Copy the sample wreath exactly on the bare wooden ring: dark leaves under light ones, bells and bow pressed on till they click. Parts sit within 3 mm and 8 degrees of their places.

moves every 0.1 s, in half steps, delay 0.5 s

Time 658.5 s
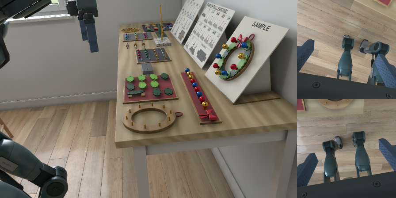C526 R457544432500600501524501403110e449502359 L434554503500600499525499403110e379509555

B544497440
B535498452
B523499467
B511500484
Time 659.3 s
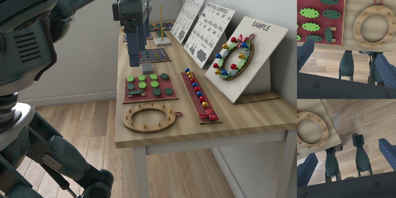C526 R489545399500600501489501401110e456502334 L492554474499600500490500400110e457509542

hold
hold
R485504481 L501516508500516500490
R468508460 L504534518500530500479
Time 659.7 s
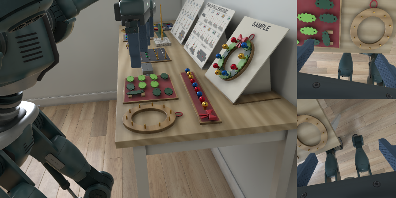C526 R490545398500600501488501401110e456502331 L494554473499600500489500401110e462509540

R451512439 L503542522500536500500
R443516430 L502540524500538500483
R436518420 L502540524500538500500
R434518416e418522426 L504540524500538500488
R432518414 L504540524501536498500
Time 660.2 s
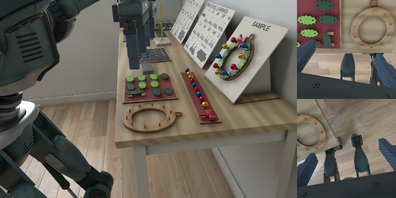C526 R487546394500600501488501401110e453503327 L494557474499600499478499402096e462512541

R431518416 L503540522501536498488
R434516418 L503540522500538500500
R439514425 L503540522502538501488
R448514437 L503542522500536500500
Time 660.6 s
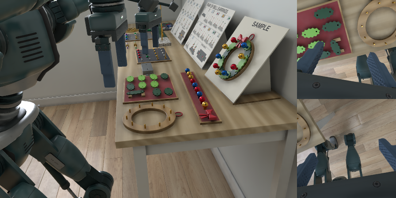C526 R474549377501600501488501401110e439508312 L495566479499600499452499412070e459517545

R458512447 L504542521500536500493e487508510
R470508461 L504542521500538500500e488508509
R480504474 L505540519501538498500
R488502486 L502544520500538500500
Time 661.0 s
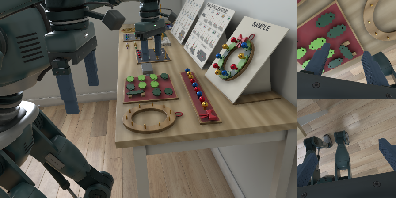C526 R462552362501600501488501401110e424514302 L495573483500600500433499426053e457520547

L502544520500538500500
L502544517500538500500
L502544514500536500500
L501544511501536498500
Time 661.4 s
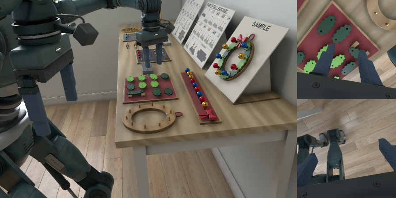C526 R454555352501600501488501401110e408521297 L496582488500600500415499447042e455523549

L501544508501536498500
L502538504500528500500
L502532501500520500500
L502518501500510500500
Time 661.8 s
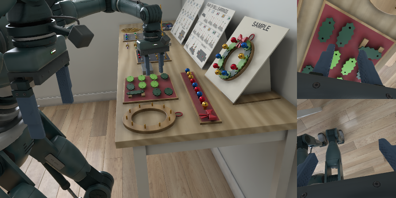C526 R453555351500600501488501401110e406522296 L496591491500600500404499472042e453526551

hold
hold
hold
hold
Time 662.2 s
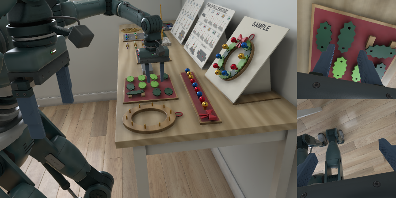C526 R453555351500600501488501401110e406522296 L497600493500600500400500494042e452529551

L502506491
L504516485
L504528488
L502534494
L501532498
L500524500
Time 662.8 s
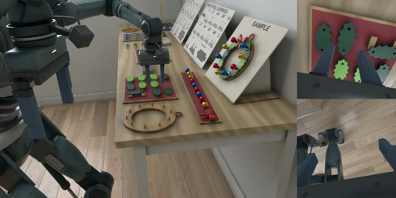C526 R453555351500600501488501401110e406522296 L497601493500600500400500497042e453530551

L500514500
Le500496500
hold
hold
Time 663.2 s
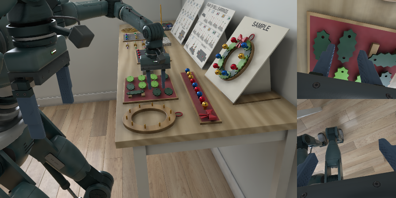C526 R453555351500600501488501401110e406522296 L497606491500600500400500497042e455532549

hold
L500500500500500500486
hold
hold
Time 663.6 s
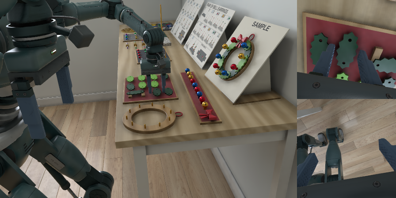C526 R453555351500600501488501401110e406521296 L497610491500600500400500497042e456532549

hold
hold
L500500500500500500492
hold
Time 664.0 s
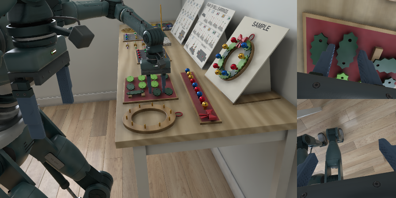C526 R453555351500600501488501401110e406521296 L497610491500600500400500497034e456532549

hold
L500478497
L501452496500498500500
L504432478500490500500
L509430459500482500500
L516444431500476500500e548474459
L521464412500474500500
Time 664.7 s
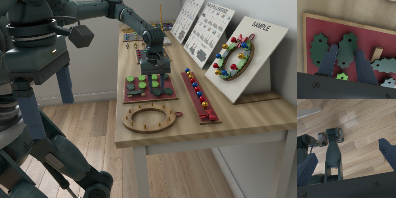C526 R453555351500600501488501401110e406521296 L497608491500600500400500497032e456532549

L525482400500474500500
L524494397498474499500
L519508404498474499500
L519516414498478499500
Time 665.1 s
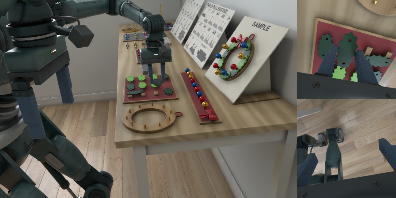C526 R453555351500600501488501401110e406522296 L499595482500600500401500486032e460528545

L516526434500482500500
L511534453500484500500
L505536474498490499500e514510473
L502530491498494499500
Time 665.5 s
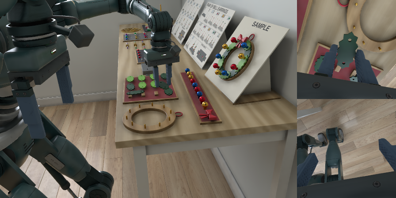C526 R453555351500600501488501401110e406522296 L504593462500600500406500467032e474527529

R500500500 L501516498
hold
L500500500
hold
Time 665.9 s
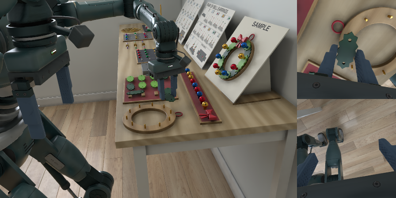C526 R453555351500600501488501401110e406522296 L506599451500600500410500457032e479529520

hold
hold
L495506509
L492512517500498503500
L493522515
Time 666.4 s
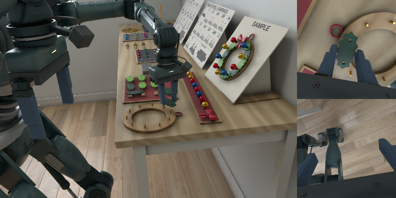C526 R453555351500600501488501401110e406522296 L507602451500600500410500456032e480530519

L497526508500500500500
L499524502
L499516502
L500516500
L500516500
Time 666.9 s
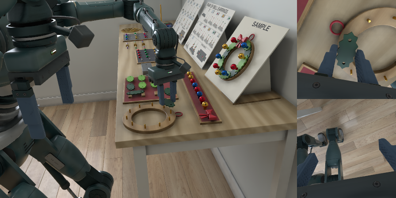C526 R453555351500600501488501401110e406522296 L506604453499600500411499455032e479531520

L500516500
L500512500
hold
L500502500
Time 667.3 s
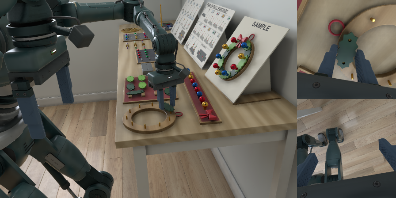C526 R453555351500600501488501401110e406522296 L505608454500600500411500455032e479533521

hold
hold
L500502500500500500510
L500502500500500500509
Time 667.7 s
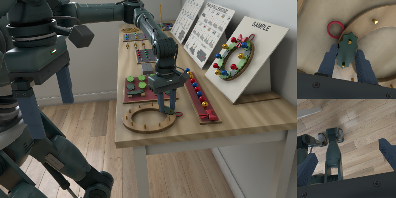C526 R453555351500600501488501401110e406522296 L505611453500600500411500455032e479535520

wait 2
L500486500
L500464503500502500500
L500440510500504500500
L501426521500508500500
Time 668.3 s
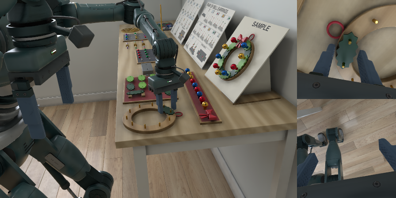C526 R453555351500600501488501401110e406522296 L505611453500600500411499455041e479535520

L501426544500510500500e478458538
L501438570500512500500
L501456590500512500500
L502478601502512501500
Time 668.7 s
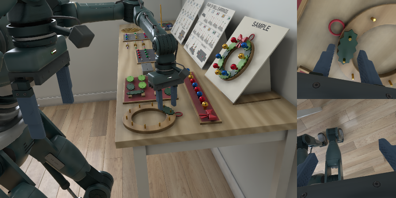C526 R453555351500600501488501401110e406522296 L505604454500600500410500457041e479532522

L504492605502514501497
L503498606500514500500
L502500605500512500500
L502502605502512501500e438500550
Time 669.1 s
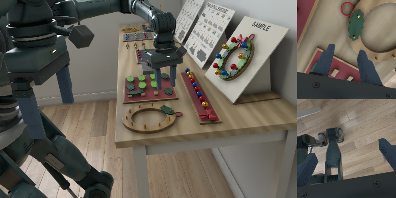C526 R453555351500600501488501401110e406522296 L505592465500600500407500463041e474526530

L503502606502514501500
L503500606500514500500
L503502606500512500500
L503504606501512498500
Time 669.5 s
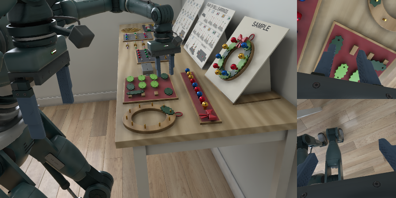C526 R453555351500600501488501401110e406522296 L506590487500600499404500472038e462526544

L502514598501512498500
L501526587502512501500
L501538567502510501500
L503546545500508500500
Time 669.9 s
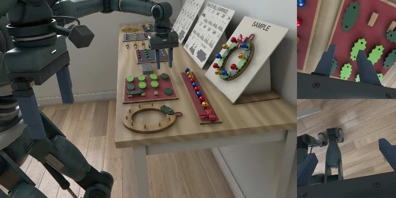C526 R453555351500600501488501401110e406522296 L507590509500600499402500482038e449527553

L502544524501506498500
L500536510501504498500
L500524503
hold
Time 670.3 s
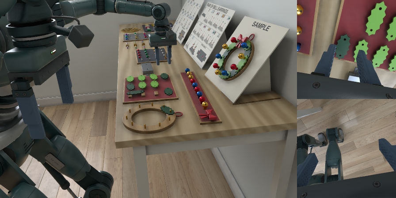C526 R453555351500600501488501401110e406522296 L507594529500600500400500490038e440529558

L501502498
hold
hold
L500514500
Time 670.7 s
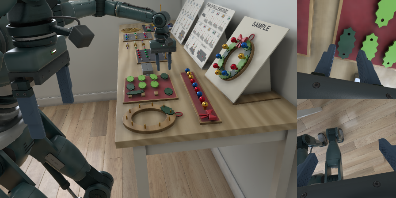C526 R453555351500600501488501401110e406522296 L507603533500600500400500494038e439531559

L501530498
L500532500e512500497
L500524500
L500512500
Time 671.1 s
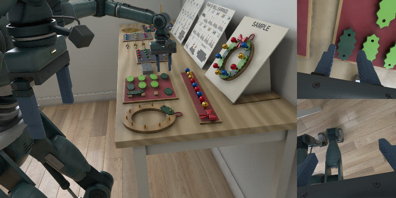C526 R453555351500600501488501401110e406522296 L507603533500600500400500494038e439531559

L500508500
hold
hold
L500498500500500500489
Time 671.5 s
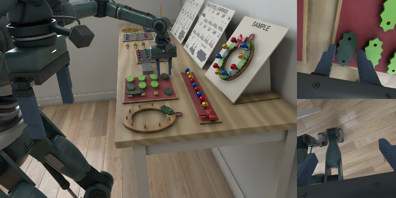C526 R453555351500600501488501401110e406522296 L507609533500600500400500494038e440531558

hold
L500500500
hold
hold
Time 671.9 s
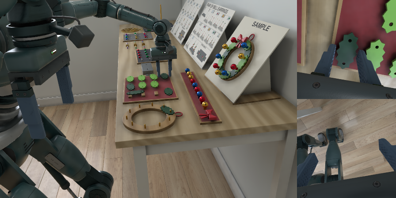C526 R453555351500600501488501401110e406522296 L507610533500600500400500494038e441532558

L500500500500500500492
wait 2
L498474499500502500500
L498448496500506500500
L495430486500520500500
L491432473500532500500
L484442455500538500500
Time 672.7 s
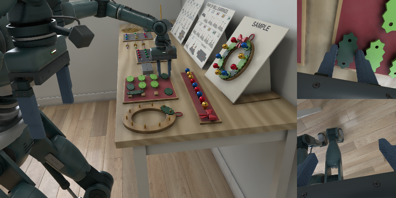C526 R453555351500600501488501401110e406522296 L507610533500600500400500494032e441532558

L480456441500540503500
L477472432500540503500
L475484425500540500500
L473494423500540500500
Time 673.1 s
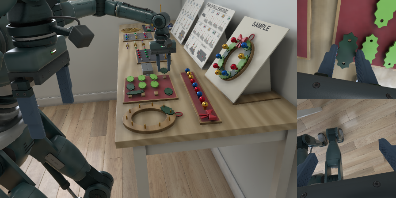C526 R453555351500600501488501401110e406522296 L507599531501600500400501504032e438530559

L473498423499540502500e525492487
L476500423499538502500e528488487
L476500423500538500500
L473502423500540500500
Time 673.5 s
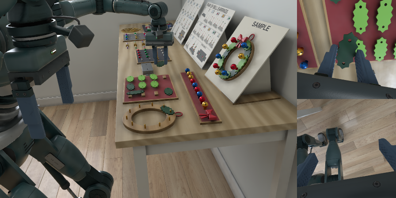C526 R453555351500600501488501401110e406522296 L503591521500600500404500529032e439529558

L473500423499540502500
L475500422497540500500
L475500422500538500500
L473502423500540500500
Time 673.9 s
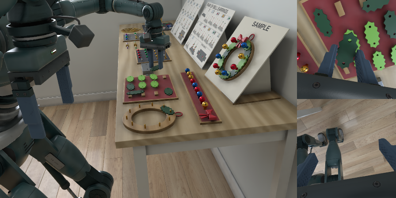C526 R453555351500600501488501401110e406522296 L497590502500600500418500558032e446527555

L475506425500540500500
L475514425499540502500e551496454
L475522428499538502500
L480534441498536499500
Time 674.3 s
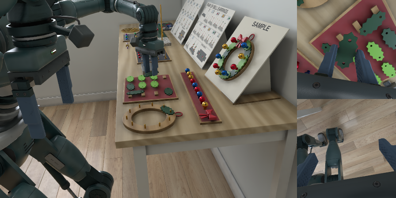C526 R453555351500600501488501401110e406522296 L492590488500600500436500576032e452527551

L485544458500532500500
L493542477500524500500
L497532490500514500500
L500518497498506499500
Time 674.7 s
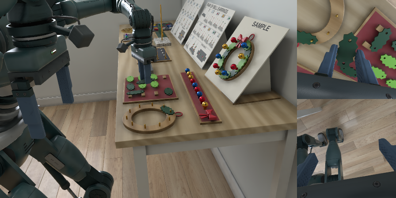C526 R453555351500600501488501401110e406522296 L487592472500600500460500592032e463526543

hold
hold
hold
L510506503
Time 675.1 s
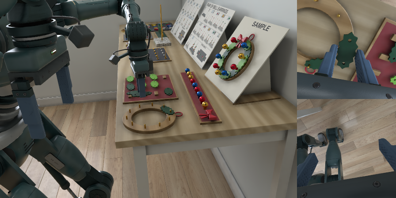C526 R453555351500600501488501401110e406522296 L484599463499600500482500598032e470529535

L518512504499500502500
L516522502
L509526502
L504522501
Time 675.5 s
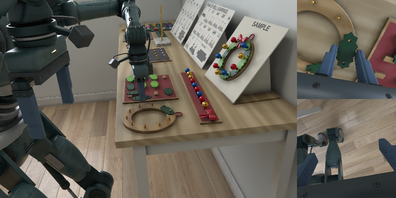C526 R453555351500600501488501401110e406522296 L484602462500600499485501599032e471530535

L500516500
L500516500
L500516500
L500516500
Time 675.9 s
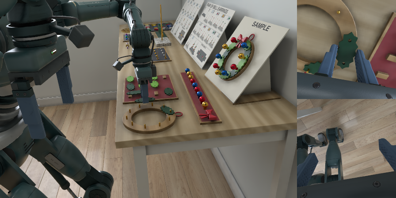C526 R453555351500600501488501401110e406522296 L486605463499600499485501599032e471532535

L500512500
L500508500
hold
L500502500
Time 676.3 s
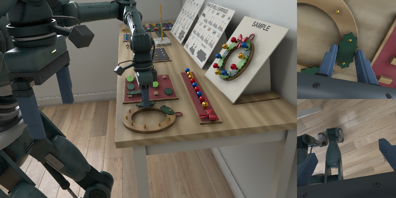C526 R453555351500600501488501401110e406522296 L487609463499600499485501599032e471534534

hold
L500502500500500500510
L500502500500500500509
hold
hold
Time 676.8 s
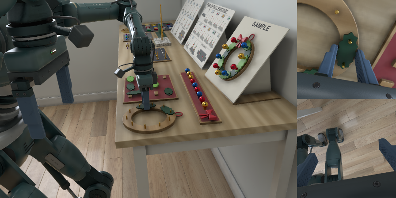C526 R453555351500600501488501401110e406522296 L487611463499600499485501599032e471535534

L500496500
L499478502
L498456506e494470511
L492440524501504498500e482466526
L484438543e462470542
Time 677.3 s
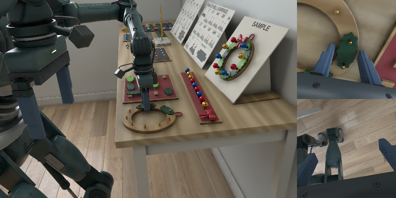C526 R453555351500600501488501401110e406522296 L487611463499600499485501599041e471535534

L476456570502506501500e440480564
L471476586502506501500
L468494589502506501500
L470506581500506500500
